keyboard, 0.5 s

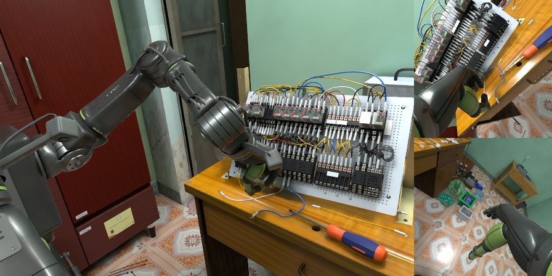R -173 259 173, 0 100 0, 72 0 -70, 96, tips 15 -12 123, 21 106 124, 4 106 125, -13 107 122, -28 104 102. L 80 353 530, -9 98 16, -80 3 -60, 7, tips 17 -30 106, 18 -60 108, 6 -44 74, -10 -40 66, -21 -39 59. Camera 425, -5 38 92, 99 12 0

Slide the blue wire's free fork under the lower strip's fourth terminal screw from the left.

L> a4 f2 k3 q16 l1 x4 thumb 0 -2 0 index 0 2 -1 ring 0 -1 -2 little -1 0 0
